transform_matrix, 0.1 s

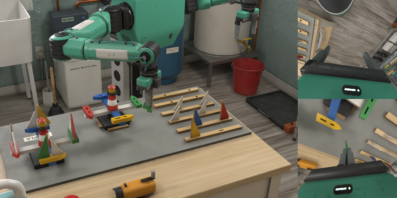R 588 -422 1003, 0 1 -100, -37 93 1, 3. L 470 261 1095, 0 1 -100, 0 100 1, 110. Base. Camera 1748 -1349 1833, -68 55 -48, 62 78 1
right matrix: -0.927 -0.374 0.000 0.588 -0.374 0.927 0.012 -0.422 -0.004 0.011 -1.000 1.003; gripper: 0.003
left matrix: -1.000 0.000 -0.003 0.470 0.000 1.000 0.006 0.261 0.003 0.006 -1.000 1.095; gripper: 0.110
base: 0.000 0.000 0.000

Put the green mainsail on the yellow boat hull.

right matrix: -0.778 -0.629 -0.005 0.565 -0.629 0.777 0.012 -0.455 -0.004 0.012 -1.000 1.001; gripper: 0.000
left matrix: -1.000 0.000 -0.003 0.470 0.000 1.000 0.007 0.261 0.003 0.007 -1.000 1.095
